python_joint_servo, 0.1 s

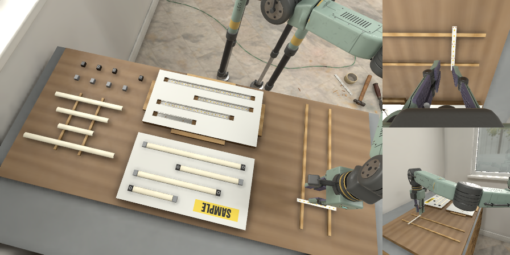R joints -63 101 85 78 79 97 69, 771 226 83, 0 -1 -100, 100 8 0, 26. Torso joints 591. Base. Camera 947 -102 737, -36 -9 -93, -30 95 3
arm.servo_j([-1.091, 1.766, 1.492, 1.362, 1.386, 1.688, 1.200])
arm.gripper.move(0.026)
torso.move(0.591)
base.move(0.000, 0.000, 0.000)

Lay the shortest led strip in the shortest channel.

arm.servo_j([-1.070, 1.763, 1.506, 1.262, 1.407, 1.688, 1.283])
